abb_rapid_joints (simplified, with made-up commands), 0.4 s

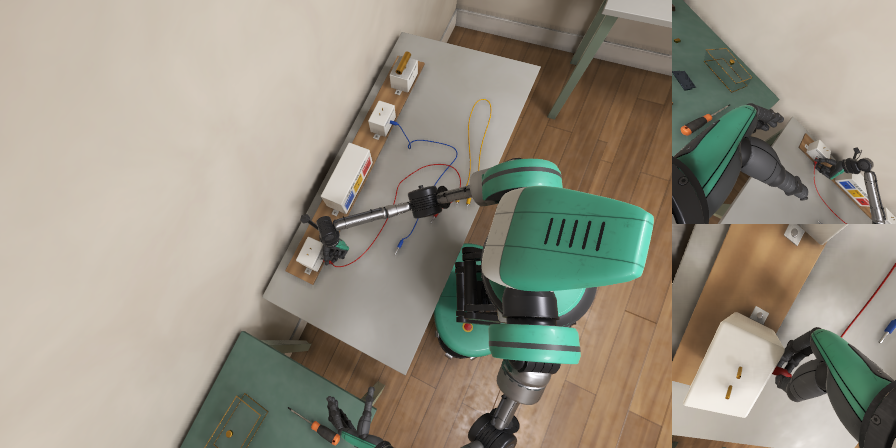R joints 59 1 -26 56 32 -98 145, 633 -46 56, 34 65 -68, -41 -54 -73, 6, tips 12 37 123, 24 58 125, 4 59 125, -10 43 56, -22 41 51. L joints 22 49 31 107 89 -86 61, 477 362 360, 21 -91 -35, -92 -31 25, 96, tips 15 12 123, 21 -106 124, 4 -106 125, -13 -107 122, -28 -104 102. Torso joints 253. Base. Camera 313 214 1402, 21 -28 -94, -98 -6 -20
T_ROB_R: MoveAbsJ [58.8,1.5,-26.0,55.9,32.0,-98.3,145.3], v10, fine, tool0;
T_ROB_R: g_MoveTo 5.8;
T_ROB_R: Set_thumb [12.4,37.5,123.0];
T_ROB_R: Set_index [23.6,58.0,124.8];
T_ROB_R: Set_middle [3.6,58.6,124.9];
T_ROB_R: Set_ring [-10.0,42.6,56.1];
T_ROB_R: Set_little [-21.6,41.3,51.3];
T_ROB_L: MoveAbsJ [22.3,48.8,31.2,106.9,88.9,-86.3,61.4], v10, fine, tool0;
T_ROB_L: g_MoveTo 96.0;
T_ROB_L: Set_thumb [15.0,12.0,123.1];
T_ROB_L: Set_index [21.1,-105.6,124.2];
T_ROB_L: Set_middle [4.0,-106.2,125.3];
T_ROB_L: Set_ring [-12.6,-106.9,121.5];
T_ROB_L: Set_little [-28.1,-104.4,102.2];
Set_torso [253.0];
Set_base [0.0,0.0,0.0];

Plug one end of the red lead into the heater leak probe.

T_ROB_R: MoveAbsJ [61.5,1.0,-25.6,50.8,31.9,-96.5,143.5], v60, fine, tool0;
T_ROB_R: g_MoveTo 0.0;
T_ROB_R: Set_thumb [21.9,80.2,96.9];
T_ROB_R: Set_index [19.4,35.0,113.5];
T_ROB_R: Set_middle [4.5,34.4,111.6];
T_ROB_R: Set_ring [-10.1,43.1,55.9];
T_ROB_R: Set_little [-21.0,40.9,51.8];
T_ROB_L: MoveAbsJ [22.5,48.9,30.7,106.8,88.8,-86.1,61.4], v10, fine, tool0;
